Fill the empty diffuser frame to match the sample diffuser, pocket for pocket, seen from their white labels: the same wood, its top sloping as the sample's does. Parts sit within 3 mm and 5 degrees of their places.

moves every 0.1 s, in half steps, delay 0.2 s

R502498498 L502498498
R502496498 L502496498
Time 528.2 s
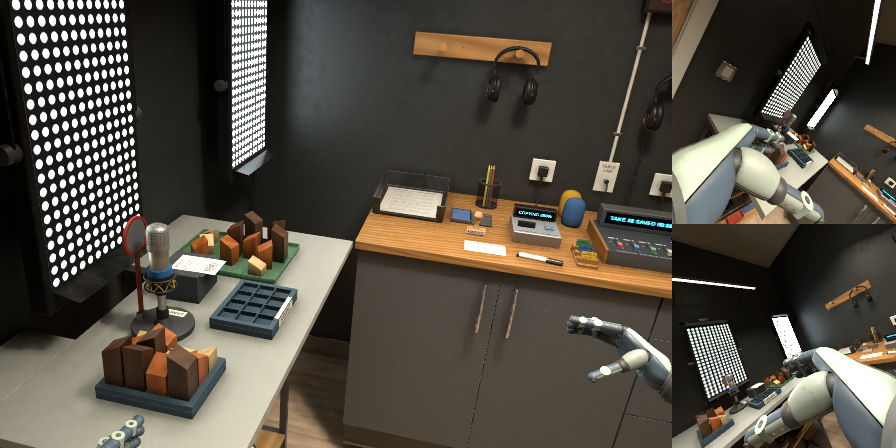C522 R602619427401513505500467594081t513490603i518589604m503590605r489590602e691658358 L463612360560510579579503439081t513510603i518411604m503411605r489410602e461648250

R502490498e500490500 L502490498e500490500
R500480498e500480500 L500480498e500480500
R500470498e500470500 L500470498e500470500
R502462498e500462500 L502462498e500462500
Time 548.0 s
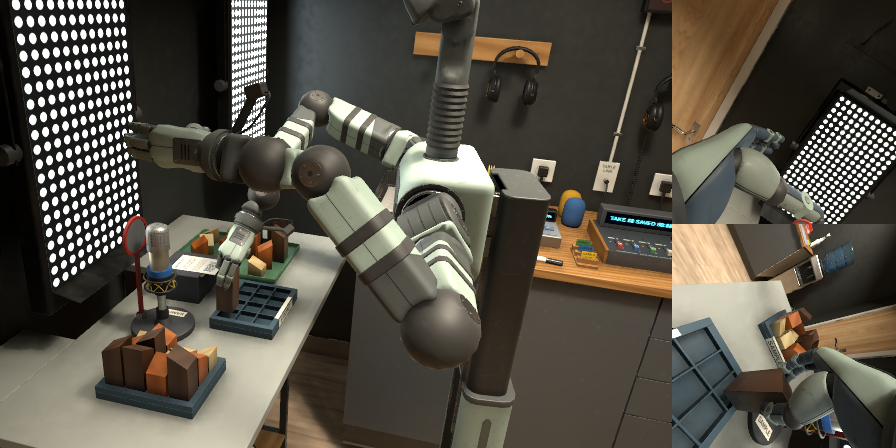C522 R451649519470595506477499403033t513516604i520562606m506562605r492536547e493567597 L444550445464510593593503535081t513510603i518411604m503411605r489410602e536586386

R501516506498500498500
R501516504
R502516502
R504514501
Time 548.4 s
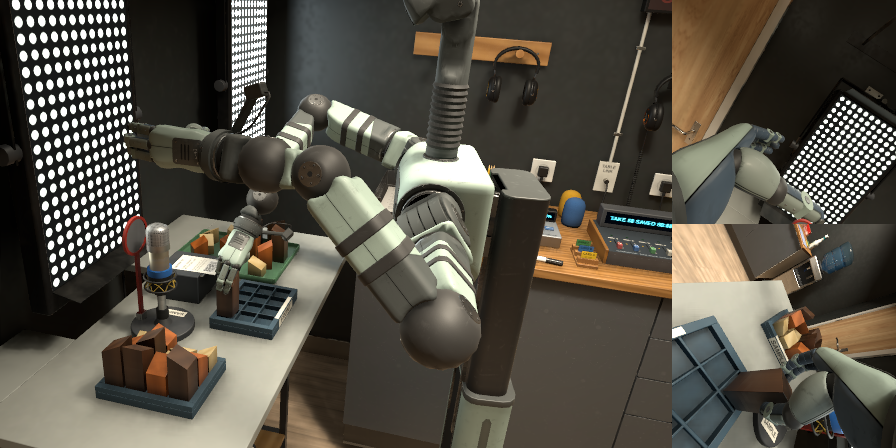C522 R451653519471596505477499403033t513516604i520562606m506562605r492536547e492570598 L444550445464510593593503536081t513510603i518411604m503411605r489410602e536586386

R502512502
R502506502500500500500
hold
hold
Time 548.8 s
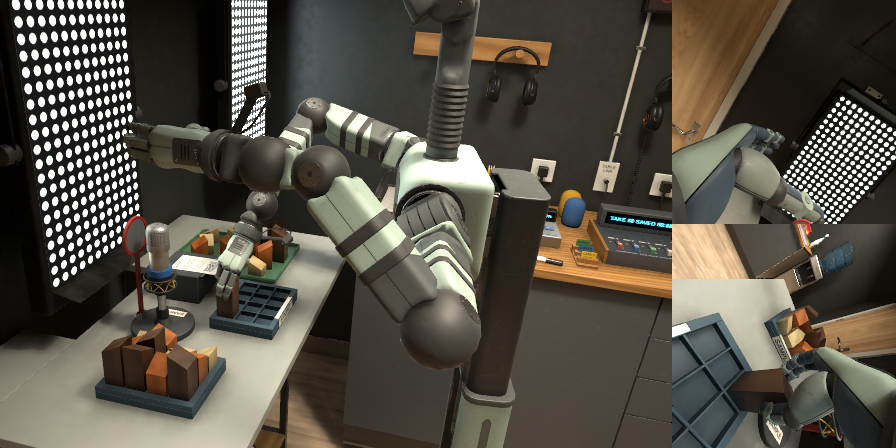C522 R451655519471596505477499403033t512516604i520562606m506562605r492536547e492571597 L444550445464510593593503536081t513510603i518411604m503411605r489410602e536586386

hold
Rt501508499i500496499m499496499
R502498502t501500500i500500501m500499500
Rt500499500i500501500m500501500
hold
Rt500499500i500501500m500501500
Ri500501500m500501500
R503492504t500495500i500505500m500505500
R503482504t500496500m500505500r500499504
R501458504r500498505
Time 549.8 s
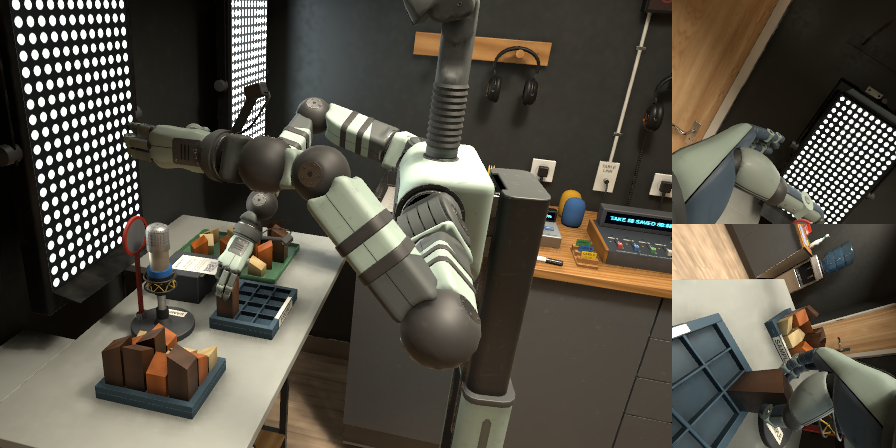C522 R451655519471596506477499403040t512513604i520565606m505565605r492536547e492571597 L444550445464510593593503536081t513510603i518411604m503411605r489410602e536586386

R501436506500502500500t501500500m500501500r500499506e516466509
R495420517498506502500t500498500i500503500m500502500r500499505e524462520
R488418533495512507500m500502500
R474434556492518512500
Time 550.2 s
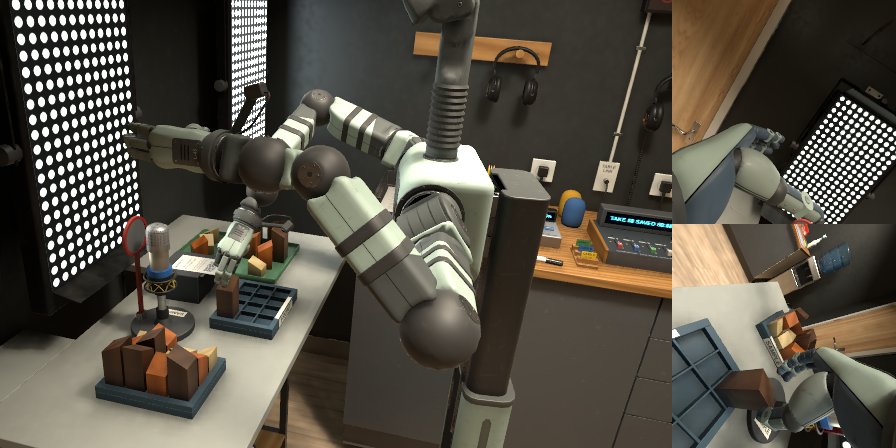C522 R450643521471595506475498403046t513510604i520569606m505569605r492534553e496564600 L444550445464510593593503536081t513510603i518411604m503411605r489410602e536586386

R464458576490524514500
R457482594486530513500
R454498600484532513500
R455506604481532510500e543544563
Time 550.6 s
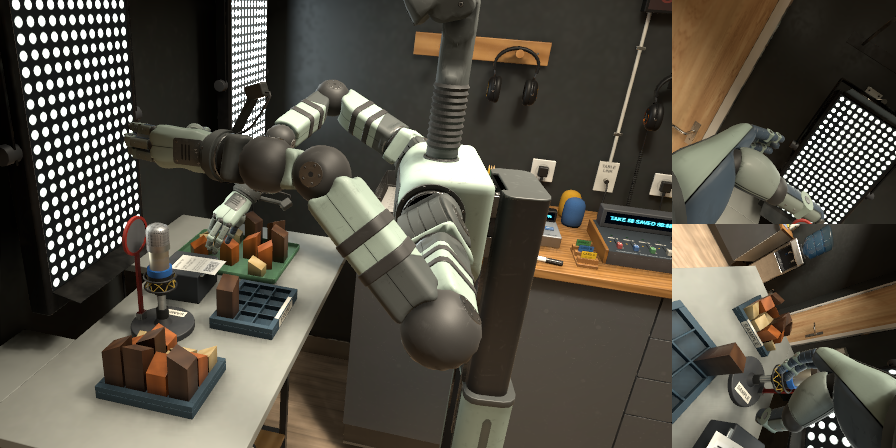C522 R441633539462592504457487411050t512508604i520571606m506570605r492533555e505563611 L444550445464510593593503535081t513510603i518411604m503411605r489410602e536586386

R457508604481532506500e541546555
R459508606480532500500
R461508605478532492500
R463510607477532486500
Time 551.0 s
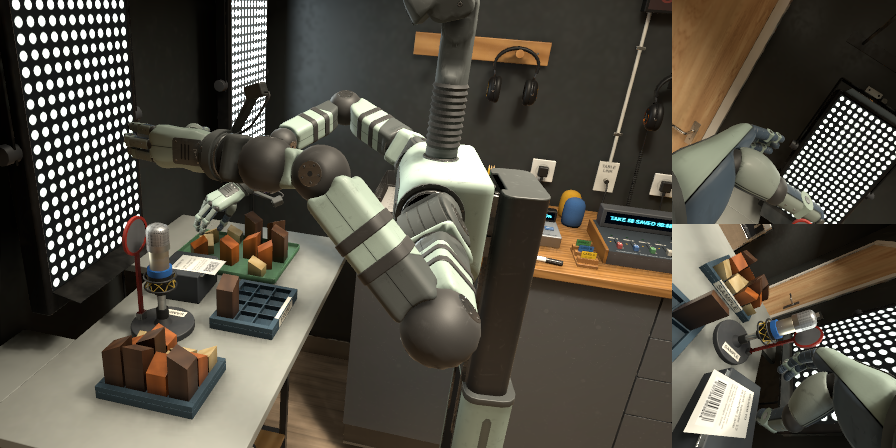C522 R432634558460592501440475424050t512508604i520571606m506570605r492533555e514571623 L444550445464510593593503535081t513510603i518411604m503411605r489410602e536586386

R466512610476534480500
R468514610477532474500
R472518609478532468500
R474526609479532463500
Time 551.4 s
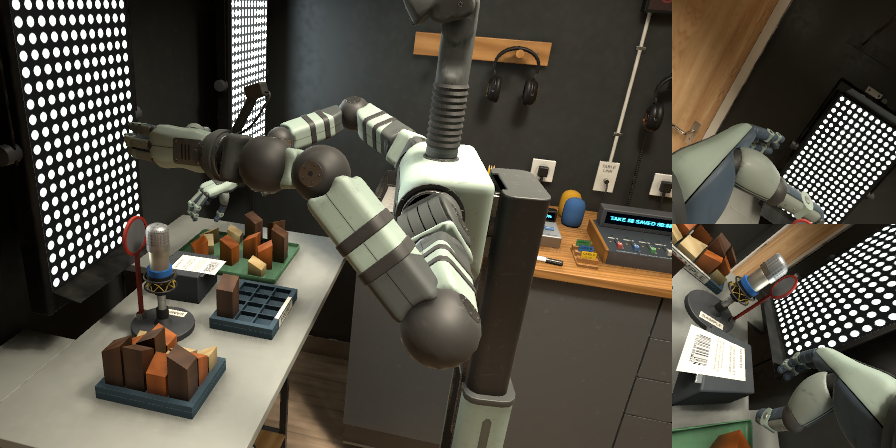C522 R425638581473596493420474446050t512508604i520571606m506570605r492533555e518574627 L444550445464510593593503536081t513510603i518411604m503411605r489410602e536586386

R475534603481530463500e463518479
R478544590483526465500
R483554572488522470500
R489558549494514479500
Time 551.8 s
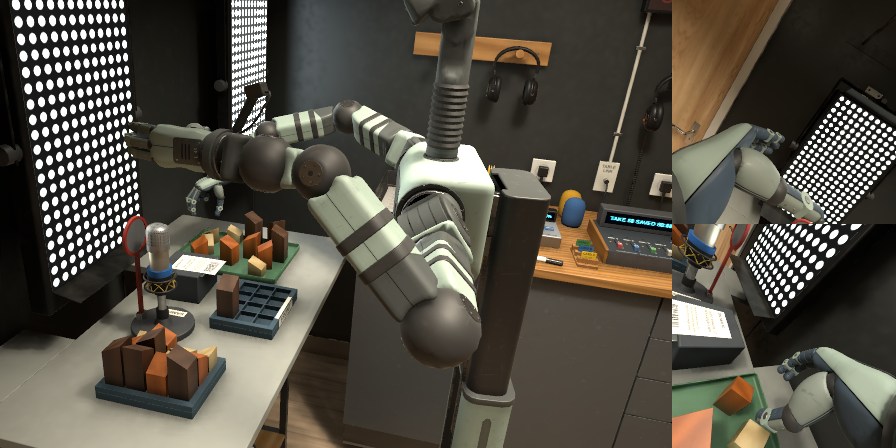C522 R421645603497598482406491468050t512508604i520571606m506570605r492533555e512578623 L444550445464510593593503536081t513510603i518411604m503411605r489410602e536586386

R495558529498508488500
R501546514499504496500
R503530506
R502514500
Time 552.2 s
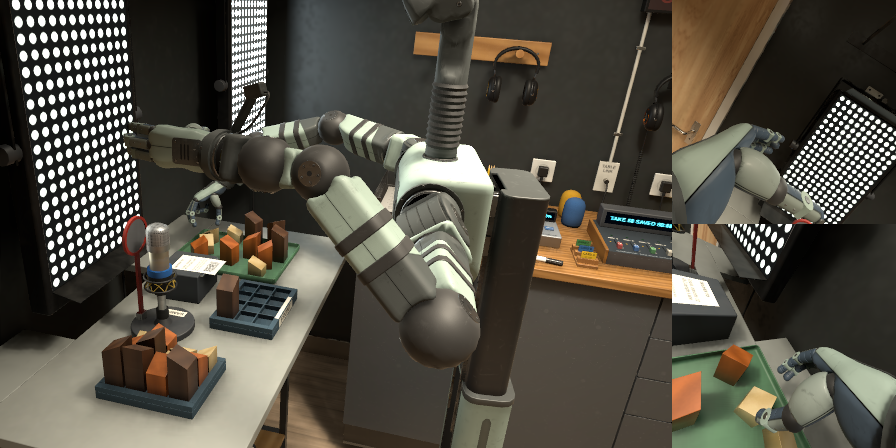C522 R419658610507597478403501475050t512508604i520571606m506570605r492533555e505584618 L443550445464510593593503536081t513510603i518411604m503411605r489410602e536586386

R502504500
hold
hold
R502508500
R502520500
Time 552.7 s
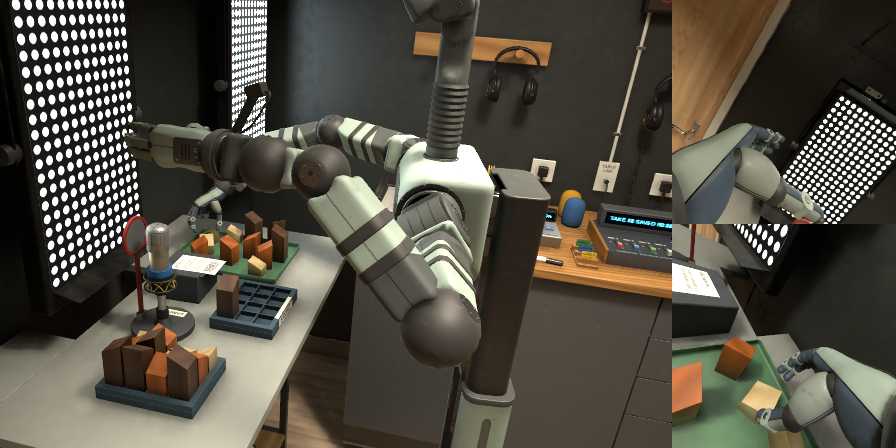C522 R419660610506597478403501475050t512508604i520571606m506570605r492533555e505585618 L444550445464510593593503536081t513510603i518411604m503411605r489410602e536586386

R504534499500502500500
R504544499t500502500m500498500
R502538502t500506500i500496500m500495500
R502526502t500509500i500493500m500492500
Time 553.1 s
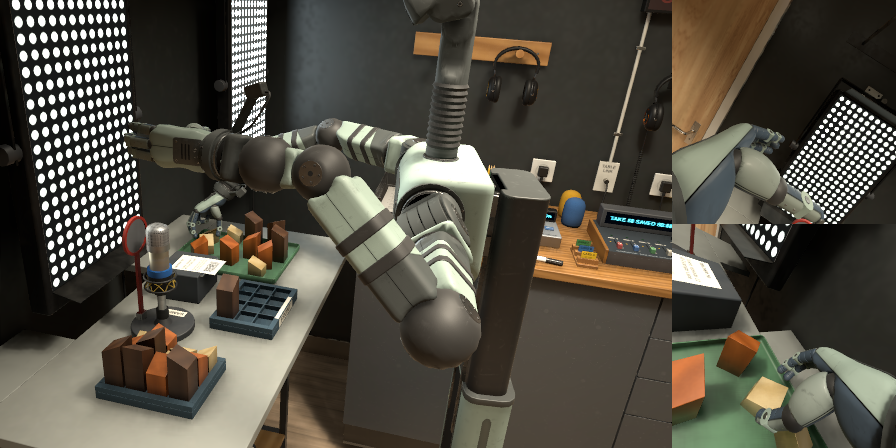C522 R419666610506597478403501476049t512509604i520571606m506570605r492533555e504589617 L444550445464510593593503536081t513510603i518411604m503411605r489410602e536586386

Rt500505500i500490500m500495500
R504502499t500504500i500495500m500495500
Rt500499500m499500500
Rt500506499i500497499m500498499
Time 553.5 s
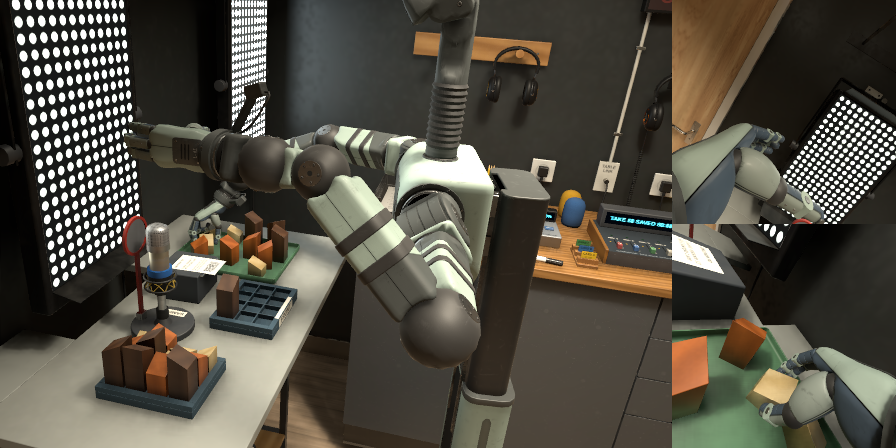C522 R419670610506597478403501476036t513515605i520563606m505563605r492533555e503592616 L444550445464510593593503536081t513510603i518411604m503411605r489410602e536586386

Rt501512498i499494499m500495499r500500498
Rt501517496i499493498m500493498
R502496500t501515497r500500497
R502490500t501516497i499491498m500492498
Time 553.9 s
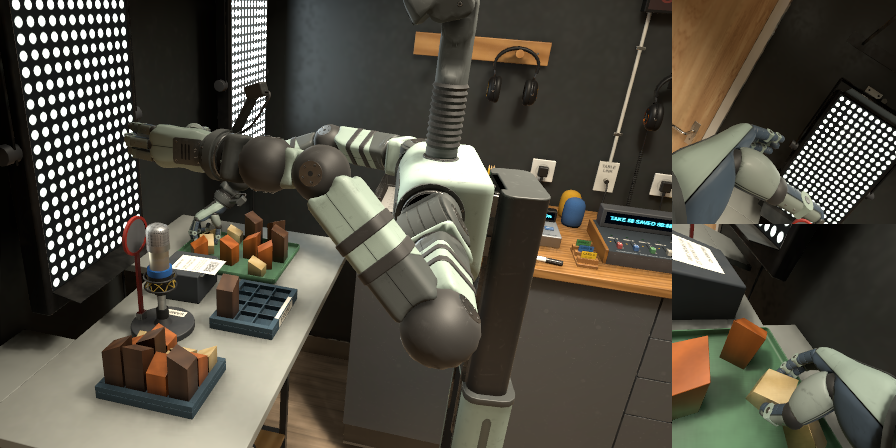C522 R419670610506597478403501476034t513516604i520562605m505562605r492534554e503592616 L444550445464510593593503536081t513510603i518411604m503411605r489410602e536586386

R504480497r500500498
R505456495502500502500r500500498
R506434491503502504500r500500498
R511414484503504507500e532454529
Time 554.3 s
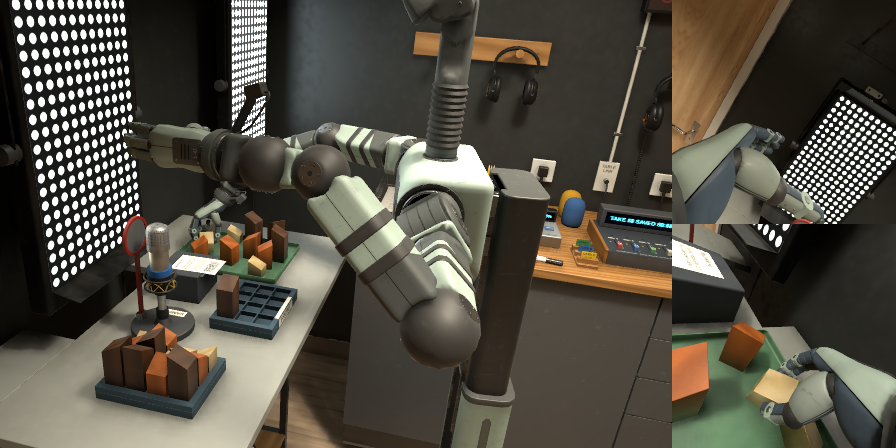C522 R419666609506598479403501476033t512516604i520562605m506562605r492534551e504588618 L443550445464510593593503536081t513510603i518411604m503411605r489410602e536586386

R517406472506504511500r500500498
R524416453510508519500
R528434434513512524500
R536456414514516530500t502516497i500492499r500501499
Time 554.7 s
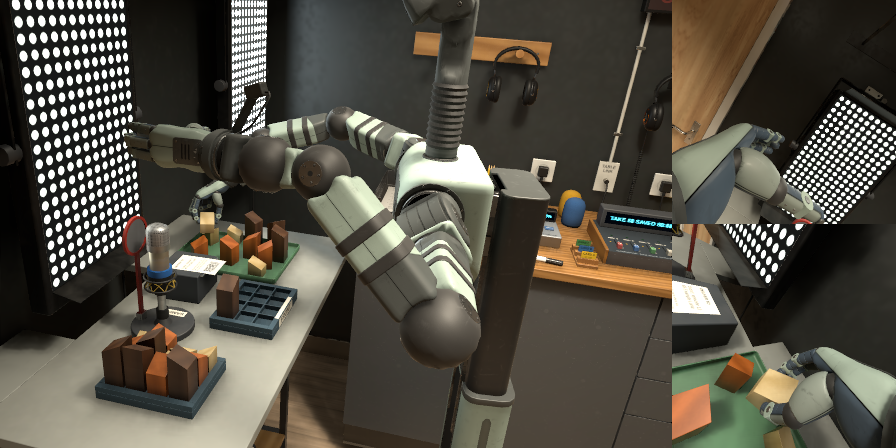C522 R422646602494599485402491481033t512516604i520562605m506562605r492534549e514578625 L444550445464510593593503535081t513510603i518411604m503411605r489410602e536586386

R542472400515518534500
R549480395512518532500
R551484395509518527500
R553484396504518520500m499492498r499501499e460488471
